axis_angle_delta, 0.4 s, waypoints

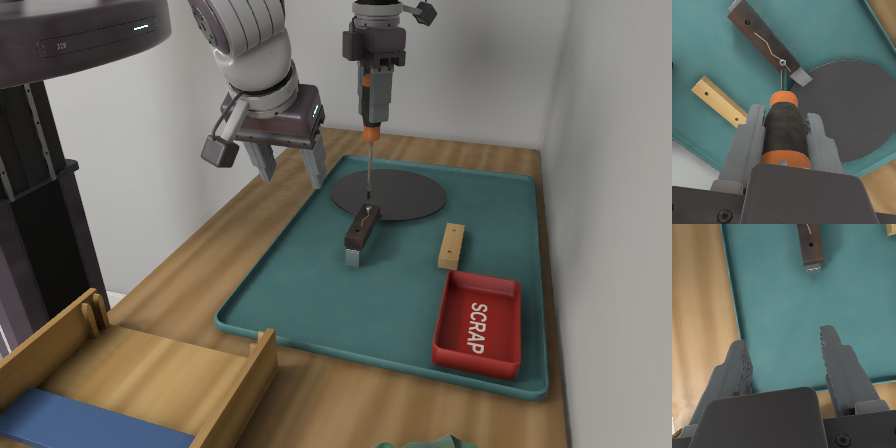R 489 -128 206, -1 48 -88, 100 1 -1, 55. L 537 83 225, 0 0 -100, -62 79 0, 30. Base. Camera 714 -661 456, -26 83 -49, 95 30 0

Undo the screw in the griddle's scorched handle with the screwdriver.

right position: 0.0 0.0 0.0
left position: 0.1 -0.1 -1.2; rotation: 0.02 0.05 -1.00 1.5; gripper: 2.1
base: 0.0 0.0 0.0
